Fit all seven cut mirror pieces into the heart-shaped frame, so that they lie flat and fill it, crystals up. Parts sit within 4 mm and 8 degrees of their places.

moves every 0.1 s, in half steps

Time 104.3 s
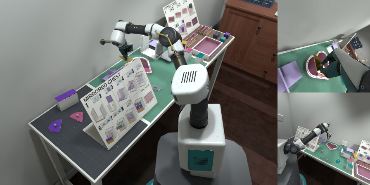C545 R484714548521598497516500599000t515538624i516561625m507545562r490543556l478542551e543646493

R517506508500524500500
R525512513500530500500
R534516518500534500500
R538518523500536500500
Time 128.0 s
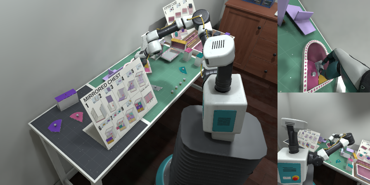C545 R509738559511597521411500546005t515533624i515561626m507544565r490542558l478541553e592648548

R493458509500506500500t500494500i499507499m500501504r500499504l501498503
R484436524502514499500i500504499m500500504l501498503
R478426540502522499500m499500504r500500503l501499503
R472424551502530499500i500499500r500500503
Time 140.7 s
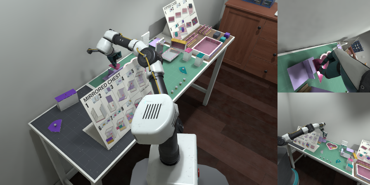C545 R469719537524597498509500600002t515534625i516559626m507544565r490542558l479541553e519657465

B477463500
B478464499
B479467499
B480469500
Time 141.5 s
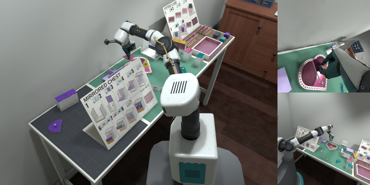C545 R489719559524597498509500600002t515534625i516559626m507544565r490542558l479541553e539656488

B494491500
hold
hold
hold
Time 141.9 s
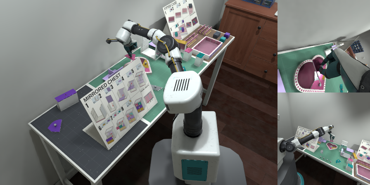C545 R491718562524597498509500600002t515534625i516559626m507544565r490542558l479541553e541656490

hold
hold
R515508511500506500500
R526520526500512500500
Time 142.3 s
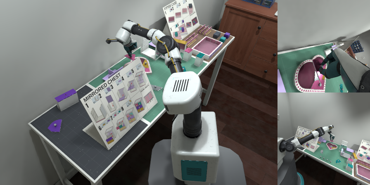C545 R491719562524597498509500600002t515534625i516559626m507544565r490542558l479541553e541657491

R544534542500514500500
R555540553501510502500
R560542555501506502500
R555538548500504500500
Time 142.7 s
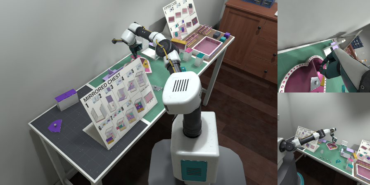C545 R500727572524597496517500598002t515534625i516559626m507544565r490542558l479541553e541665494

R541530535t502507498i501493498
R526522520t502506498i501494498
R513510505503500501500
hold
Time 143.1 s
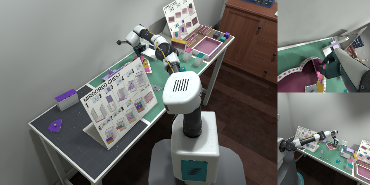C545 R507733579524597495519501598002t516534624i516559626m507544565r490542558l479541553e541670495

hold
hold
hold
R504496494
hold
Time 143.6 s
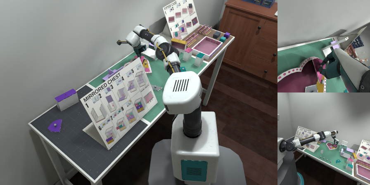C545 R507733579524597496519500598002t516534624i516559626m507544565r490542558l479541553e542669495

hold
hold
R505508491500504500500
R503520488500508500500
R504520490
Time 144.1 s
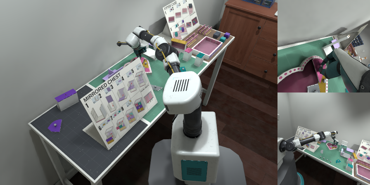C545 R507737578524597495522500598002t516534624i516559626m507544565r490542558l479541553e541670495

R503512492
R504506494
R504504494
R506500498
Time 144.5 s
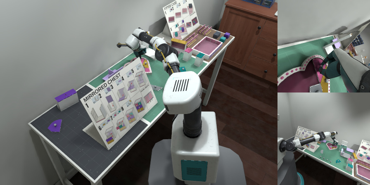C545 R507739578523597495522500598002t516534624i516559626m507544565r490542558l479541553e541671496

R506498500
R506496500
hold
R505496496
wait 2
Rt499506498
Rt500505499i500496499
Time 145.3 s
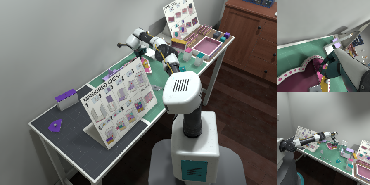C545 R508739579523597495522500598003t516534624i516559626m507544565r490542558l479541553e541672496

Rt500502500i500499500
R504494494t500499500i500501500
R504492494t500497500i500503500
R504490494500502500500t501495500i500505500
R504482494502506504500t500493500i499507500m500500502r500500502l500499502
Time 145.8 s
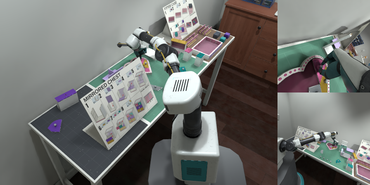C545 R508739578523597495522500597006t516532625i516561626m507544565r490542558l479541553e541671496

R501472491501512508500t499495500m500501504r500500504l501498503
R500456485503518512500t499498500m499500504l500499505
R497442477504524516500m499500504r500500503
R494436470508528518500r500500502l500500503
